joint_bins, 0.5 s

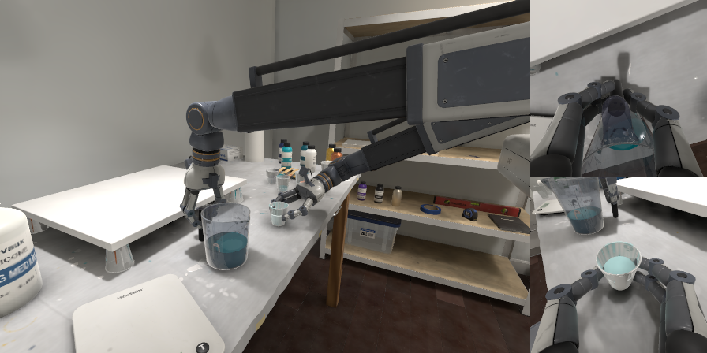R joints 17 61 134 74 -65 -23, 632 -122 36, 49 76 -42, 84 -54 0, 38, tips 0 -27 146, 12 30 146, -12 27 146. L joints -7 81 249 3 -72 74, 747 75 71, 16 -6 -99, -38 -92 0, 8, tips 0 13 145, 12 -13 146, -12 -13 146. Torso joints 702. Camera 342 545 353, 44 -85 -28, -89 -46 1

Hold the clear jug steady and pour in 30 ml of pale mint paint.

123 153 97 118 126 159 48 128 128 128 128 128 128 128 128 128 128 128 128 128 128 128 0 128 128 128 128 128 128 128 128 128 128
